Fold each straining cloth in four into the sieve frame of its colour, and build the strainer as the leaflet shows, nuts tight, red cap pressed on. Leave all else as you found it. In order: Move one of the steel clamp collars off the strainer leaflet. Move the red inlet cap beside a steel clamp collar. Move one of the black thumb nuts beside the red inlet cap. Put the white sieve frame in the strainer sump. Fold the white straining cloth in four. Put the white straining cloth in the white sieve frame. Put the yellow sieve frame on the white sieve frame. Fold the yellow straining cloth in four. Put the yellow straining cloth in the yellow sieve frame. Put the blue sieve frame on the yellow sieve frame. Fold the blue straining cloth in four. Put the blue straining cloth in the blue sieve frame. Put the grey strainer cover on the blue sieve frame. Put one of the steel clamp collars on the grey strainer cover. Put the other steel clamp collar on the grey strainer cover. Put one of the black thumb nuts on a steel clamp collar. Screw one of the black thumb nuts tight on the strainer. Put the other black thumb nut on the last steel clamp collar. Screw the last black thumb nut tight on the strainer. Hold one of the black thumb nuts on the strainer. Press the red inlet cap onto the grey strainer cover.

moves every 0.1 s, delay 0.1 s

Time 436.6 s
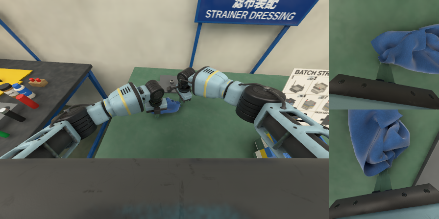C555 R529647364499600500462499592000e573571304 L491646339500600500598500520000e427588296 E500554

R503495500 L499495498
R503491501 L499492498
R503490501 L499490498
R503492500 L499491498
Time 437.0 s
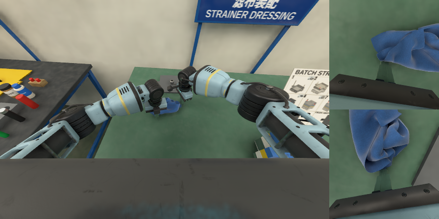C555 R530644364500600500462500592000e575569304 L490644338500600500598500520000e425587296 E500554

R502493500 L500493498
R501495500 L500495498
R501498500
hold
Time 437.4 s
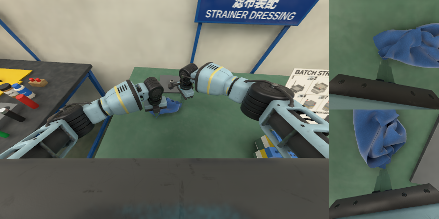C555 R531641364500600500462500592000e577568304 L490641337500600500598500520000e425586296 E500554

hold
hold
R500501500 L500502500
R499503499 L500504500
R497505499500499500500 L501506501
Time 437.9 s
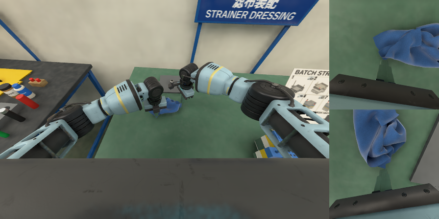C555 R531642364500600500462500592000e576568304 L490642338500600500598500520000e425587296 E500554

R496507499 L501507501
R497507500 L500507501
R498507500 L500507501
R498506500 L500506502
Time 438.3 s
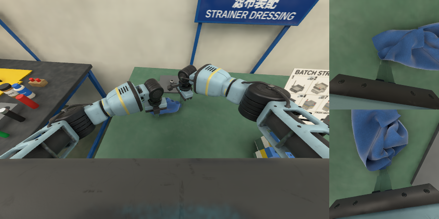C555 R530644364500600500461500592000e575569304 L490644338500600500598500520000e425587296 E500554

R499505500 L500505501
R499503500
hold
hold
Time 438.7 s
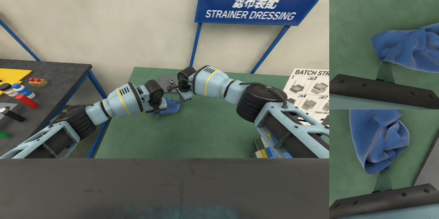C555 R529646364500600500461500592000e574570304 L490646338500600500598500520000e426588296 E500554

hold
L500501500
R501501500 L500502500
R500502500 L500502500
R500502500 L500502500
R500502500 L500502500
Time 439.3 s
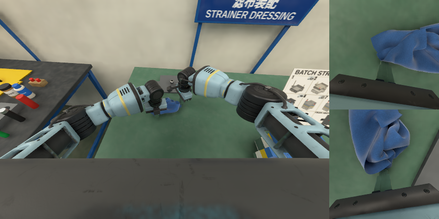C555 R529646364500600500461500592000e574571304 L490646338500600500598500520000e426588296 E500554

R500502500 L500502500
R500502500 L500503500
R500502500
hold
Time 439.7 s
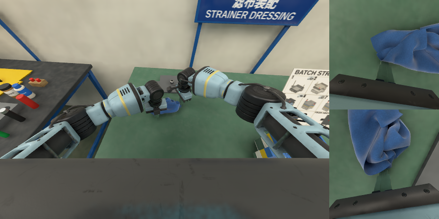C555 R529647364500600500461500592000e573571304 L490646339500600500598500520000e426588296 E500554

R500502500
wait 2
R502502500 L499502499
R504502500 L498502496
R507502500 L497502494
R508502500 L497502494
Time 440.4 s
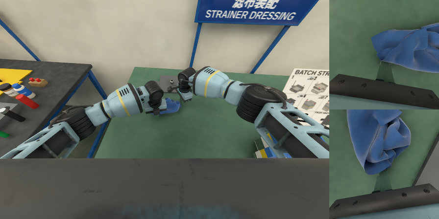C555 R530647364499600500461500592000e575571304 L490646337500600500598500520000e425589295 E500554

R508501500 L497502494
R508501500 L497502494
R508502500 L496502494
R508502500 L496502493
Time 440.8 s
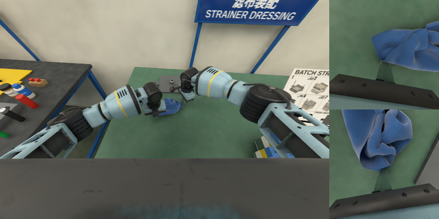C555 R533647364499600500461500592000e577571303 L488646335500600500598500520000e423589294 E500554

R508502499 L496502493
R507502499 L497502494
R507502500 L497502494
R508502500 L497502494
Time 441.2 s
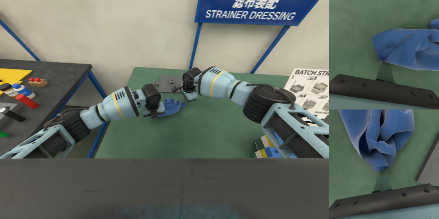C555 R536647363499600500461500592000e580571303 L487646332500600500598500520000e420590293 E500554

R509502500 L497502494
R508502500 L497502494
R507502500 L497502493
R507502500 L497502493
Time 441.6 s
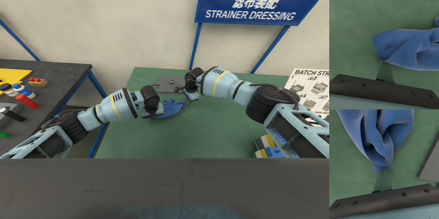C555 R539647363499600500461500592000e582571303 L486646330500600500598500520000e418591292 E500554

R507502500 L497502495
hold
hold
hold
